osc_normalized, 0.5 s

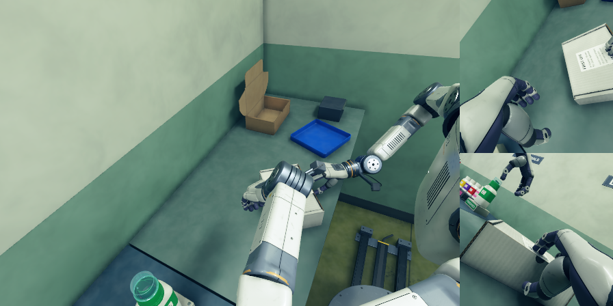R 399 -150 841, 57 46 -68, 53 42 73, 60, tips 15 11 124, 24 85 125, 7 86 126, -10 40 66, -21 39 60. L 456 104 979, -6 3 -100, -87 49 7, 56, tips 15 -11 124, 21 -82 125, 4 -82 125, -13 -83 122, -28 -85 110. Base. Camera 283 508 1564, 43 -64 -64, -87 -49 -9

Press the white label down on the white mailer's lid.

[-0.016, -0.074, 0.268, -0.002, -0.008, -0.008, -0.09, 0.000, 0.000, 0.000, 0.000, -0.008, -0.001, -0.002, -0.012, -0.005, 0.000, 0.000, 0.000, 0.000, 0.000, 0.000, 0.000, 0.000, 0.000, 0.000, 0.000, 0.000, -0.17, 0.000, 0.000, 0.000, 0.000, 0.000, 0.000, 0.000, 0.000, 0.000, 0.000, 0.000, 0.000, 0.000, 0.000, 0.000, 0.000, 0.000, 0.000]
